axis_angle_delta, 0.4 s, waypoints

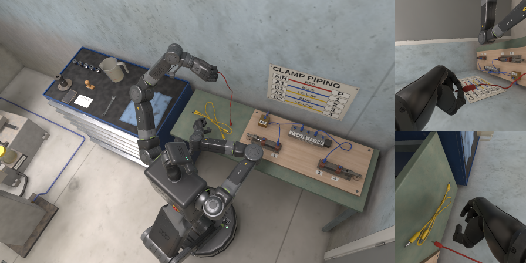R 395 148 119, 78 -14 -62, 17 99 -1, 11, tips 17 29 107, 18 66 108, 6 44 75, -10 40 66, -21 39 60. L 489 100 535, 72 -26 -64, 34 94 0, 0, tips 17 -38 108, 19 -51 109, 7 -45 63, -10 -43 56, -22 -42 51. Base. Camera -91 -534 1594, 25 42 -87, 66 -73 -16

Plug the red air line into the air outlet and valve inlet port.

right gripper: 1.1; thumb: 0.0 0.0 0.0; index: 0.0 0.0 0.0; middle: 0.0 0.0 0.0; ring: 0.0 0.0 0.0; little: 0.0 0.0 -0.1
left position: 2.0 1.0 -2.5; gripper: 0.0; thumb: 0.2 -1.3 -0.8; index: 0.2 1.1 -0.8; middle: 0.0 -0.1 -0.1; ring: -0.1 0.0 -0.1; little: 0.0 0.0 0.0
base: 0.0 0.0 0.0
